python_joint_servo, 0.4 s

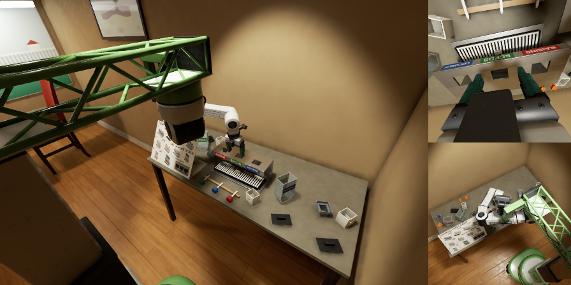R joints -66 83 110 112 -68 -69 128, 726 63 209, 15 1 -99, 0 100 0, 78. Torso joints 595. Base. Camera -32 -439 890, 62 55 -55, 62 -78 -8
arm.servo_j([-1.148, 1.440, 1.922, 1.962, -1.180, -1.211, 2.227])
arm.gripper.move(0.078)
torso.move(0.595)
base.move(0.000, 0.000, 0.000)

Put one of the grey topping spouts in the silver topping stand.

arm.servo_j([-1.067, 1.456, 1.882, 1.797, -1.382, -1.290, 2.367])
